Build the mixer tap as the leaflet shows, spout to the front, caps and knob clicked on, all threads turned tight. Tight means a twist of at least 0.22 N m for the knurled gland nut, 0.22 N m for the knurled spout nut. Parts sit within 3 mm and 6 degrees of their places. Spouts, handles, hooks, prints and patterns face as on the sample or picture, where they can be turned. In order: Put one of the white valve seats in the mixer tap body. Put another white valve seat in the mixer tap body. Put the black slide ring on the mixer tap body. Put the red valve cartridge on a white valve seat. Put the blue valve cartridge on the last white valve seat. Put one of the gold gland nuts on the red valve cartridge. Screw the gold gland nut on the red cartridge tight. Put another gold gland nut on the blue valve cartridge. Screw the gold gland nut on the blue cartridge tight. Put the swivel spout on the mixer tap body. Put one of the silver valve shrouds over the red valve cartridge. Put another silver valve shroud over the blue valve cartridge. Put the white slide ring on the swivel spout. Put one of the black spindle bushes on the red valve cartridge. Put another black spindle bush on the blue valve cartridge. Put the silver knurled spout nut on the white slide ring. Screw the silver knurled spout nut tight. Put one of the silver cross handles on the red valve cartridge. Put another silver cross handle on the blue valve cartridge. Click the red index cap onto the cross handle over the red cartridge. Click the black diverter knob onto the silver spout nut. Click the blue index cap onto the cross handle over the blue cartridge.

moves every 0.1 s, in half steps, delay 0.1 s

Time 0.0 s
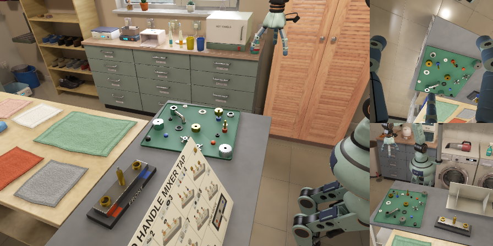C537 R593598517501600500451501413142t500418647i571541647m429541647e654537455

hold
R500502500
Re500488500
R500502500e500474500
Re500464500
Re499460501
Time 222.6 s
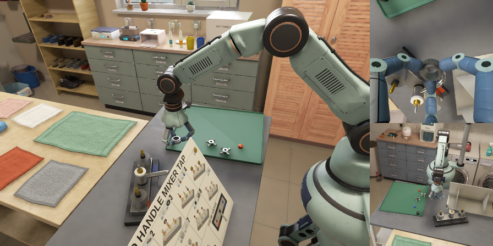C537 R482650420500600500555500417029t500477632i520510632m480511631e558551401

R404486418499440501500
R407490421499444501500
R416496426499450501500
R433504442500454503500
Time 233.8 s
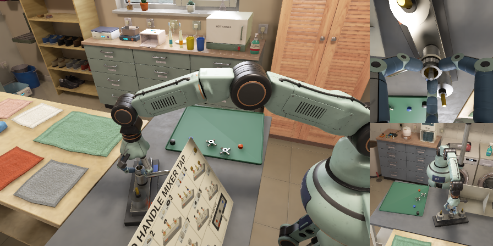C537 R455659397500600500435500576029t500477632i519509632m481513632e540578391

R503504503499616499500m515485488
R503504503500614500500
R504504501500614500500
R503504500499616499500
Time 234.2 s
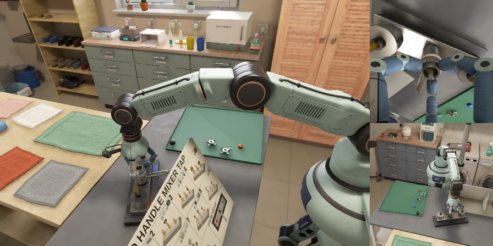C537 R455659398500600500528500596029t500476632i519509632m481512632e540579391

R503504500499614499500
R503504500500614500500
R503504500500614500500i482494487m514485488
R501504499499606499500
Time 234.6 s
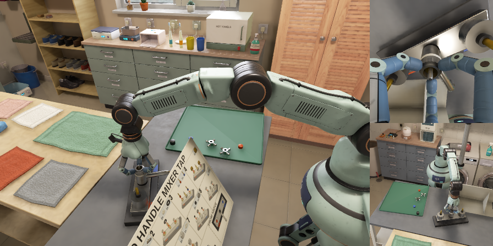C537 R455659398499600500591500541029t500476632i519509632m480512632e540578391

R501504499499566499500
R501504499501524499500
hold
hold
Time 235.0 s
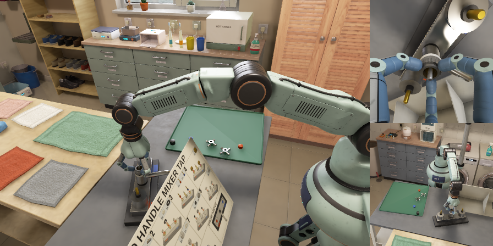C537 R455659398500600500599500512029t500476632i518509632m480511632e540579391

R499504499500496500500t500510495i487495491m513490492
R499504499500492500500t500503499i495498498m504496498
R500504497500482500500t500499500i501500500m499500500
R500504497501464501500t500496500i503501500m497502500
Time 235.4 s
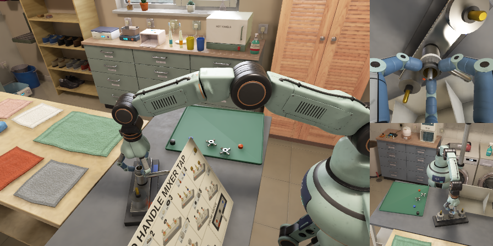C537 R455659398500600500598500518030t500476632i518510632m479511632e540579391

R501504499501428501500t500495500i504502500m497502500
R500502500501398501500
R500500500500386500500t500499500
R500500500501384499500
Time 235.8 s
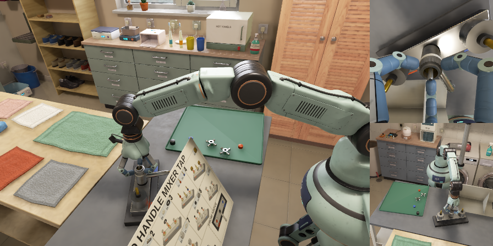C537 R455660398500600500565500576038t500471632i522512632m477513633e540578391

R500500500501386501500t500501500i502501500
R500500500501384501500i502502500
R500500500500384500500
R500500500500384500500
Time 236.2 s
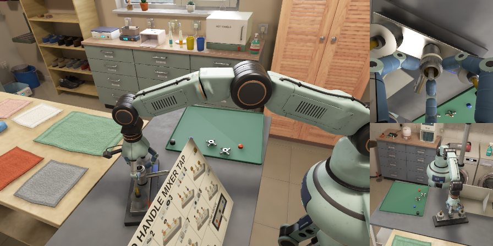C537 R455660398500600500482500598039t500472632i524513632m476513633e540579391

R499500501500386500500t500500501
R500500500501386501500m499501500
R500500500501386501500
R500498500500384500500
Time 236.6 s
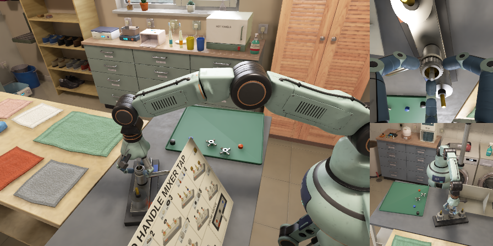C537 R455660398499600500419499558040t500472633i524514632m476513633e540578391

R500500500500384500500
R500500500500384500500
R500500500500384500500
R500500500501386501500
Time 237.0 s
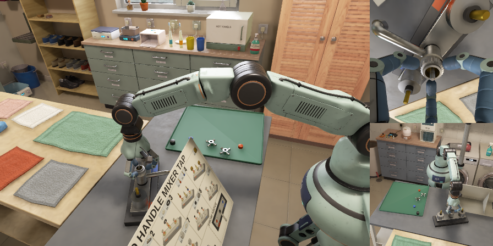C537 R455659398500600500403500475040t500472633i524514632m476514633e540578391

R500500500501384501500
R500500500501384501500
R500500500500384500500
R500500500500386500500
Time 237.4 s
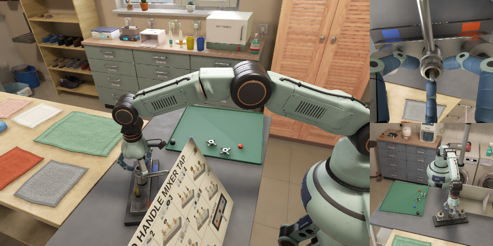C537 R455659398499600500458500409040t500472633i524514632m476514633e540578391

R500500500501386501500
R500500500501384501500
R500500500501384501500
R500500500500384500500
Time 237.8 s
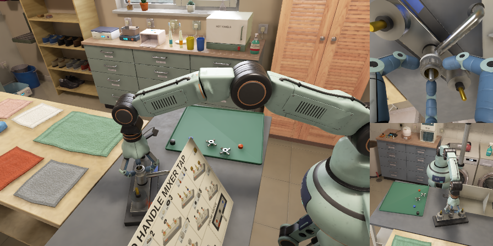C537 R455659398500600500543500410040t500472633i524514632m476514633e540578391

R500498500500384500500
R500500500501392501500
R500500500501434501500
R500500500500476500500
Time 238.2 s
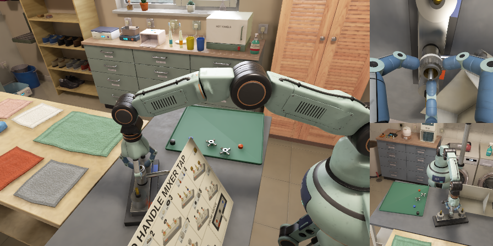C537 R455659398500600500595500469040t500472633i524514632m476514633e540578391

hold
hold
R500500500500504500500t500506500i496498500m504498500
hold
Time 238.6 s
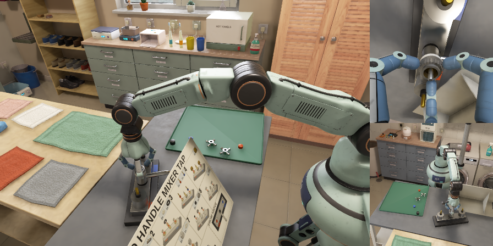C537 R455659398500600500596500473040t500472633i524514632m476514633e540579391

R500500500500506500500i496498500m504498500
R500500500500512500500t500498500i496498500m504497500
R500500500500526500500i496498501m500500499
R500500500500542500500t500499499i499500500m501499499
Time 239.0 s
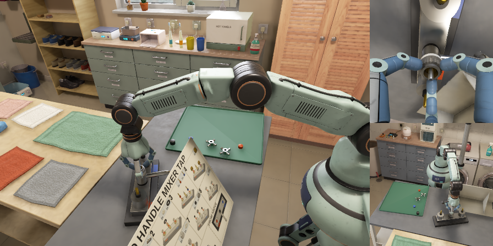C537 R455659398500600500594500465032t500475633i520511633m479513633e540579391

R500502500500574500500t500506497i494497496m507495495
R500502500500600500500t500511495i488493491m514491492
R500502500499612499500t500510495i487493491m514491492
R500502500499614499500t500510494i486493490m514491491
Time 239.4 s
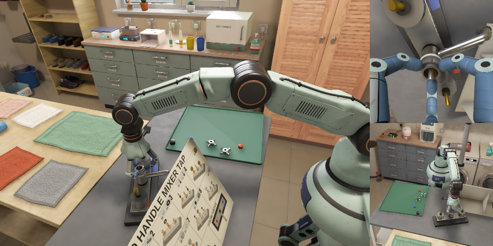C537 R455659398499600500557501418029t500477632i519510632m481513632e540578391

R499502501499616499500t500512494i484492489m516490490
R499502501499614499500i483491488m516489489
R499502501500614500500
R499502501500614500500t500512493i482491487
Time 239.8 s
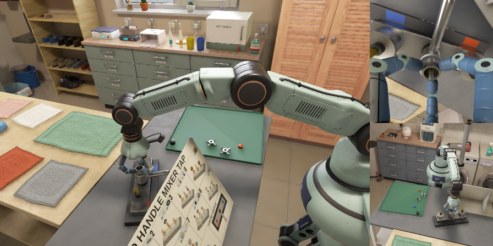C537 R455659397499600500464500407029t500477632i519510632m481513632e540578391

R499502501499616499500
R500502503499614499500
R500502503499614499500
R500502503499616499500
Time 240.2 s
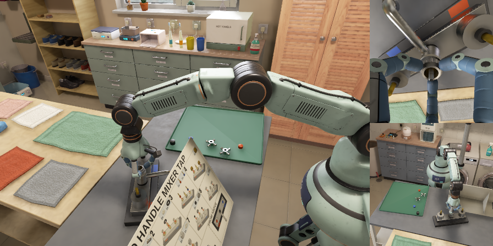C537 R455659397500600500405500468029t500477632i520510632m481513632e540579391

R500502503499616499500
R500502503500614500500
R502502504500612500500
R502502504499614499500i481493487
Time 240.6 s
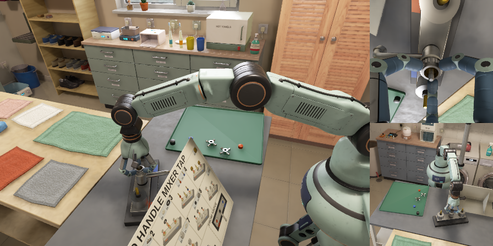C537 R455659397500600501414500552029t500477632i520510632m482513632e540579391

R503502503499616499500
R503504503500614500500
R503504503500616500500
R503504503499616499500
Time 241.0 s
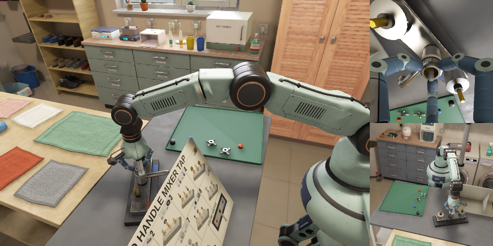C537 R455660397500600500484500599029t500477632i520510632m482513632e540579391

R503504503499616499500
R503504503500614500500
R503504500500614500500
R503504500499614499500
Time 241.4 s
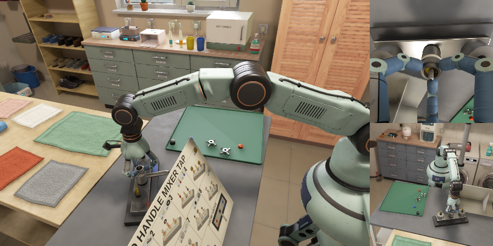C537 R455660398499600500557500582029t500477632i520510632m481513632e540579391

R503504500499616499500
R503504500499608499500
R503504500500566500500
R501504501501524499500i481494488
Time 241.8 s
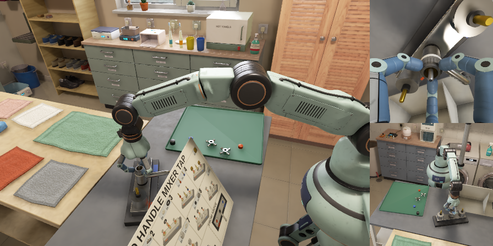C537 R455660398499600500599501514029t500477632i519510632m481513632e540578391

hold
hold
R501504499500496500500t500509495i485495491m512491492
R501504499500492500500t500503499i495498498m505497498
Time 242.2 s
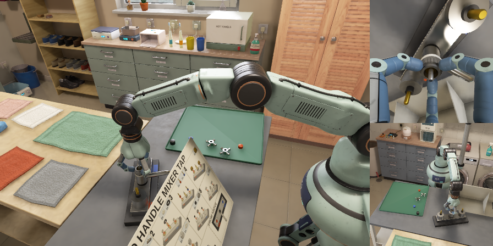C537 R455660398500600500599500512029t500477632i519510632m481513632e540579391

R501504499500480500500t500499500i501500500m499500500
R501504499500464500500t500497500i503502500m498502500
R500504500500430500500t500495500i504503500m496503500
R500502500500398500500i503502500
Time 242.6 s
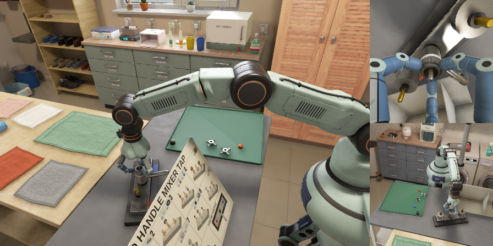C537 R455660398500600500591500541035t500474632i522511632m479514632e540579391

R500500500500384500500t500498500
R500500500501384501500i502501500m499500500
R500500500501384501500i501501500m499499500
R500500500500382500500t500501500i501501500
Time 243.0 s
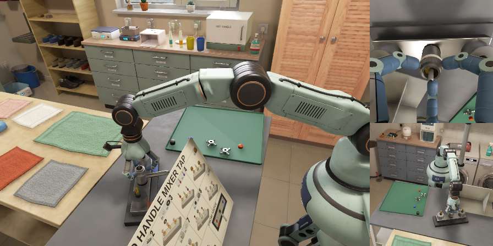C537 R455660398500600500526500597040t500472632i524513632m477515632e540579391

R500500500500384500500i500501500
R500500500501386501500
R500500500501386501500
R500500500500384500500
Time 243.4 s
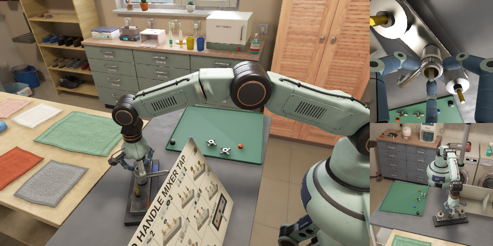C537 R455660398499600500442499582039t500472632i524514633m476514632e540578391

R500500500500386500500
R500500500500384500500
R500500500500384500500
R500500500501384501500
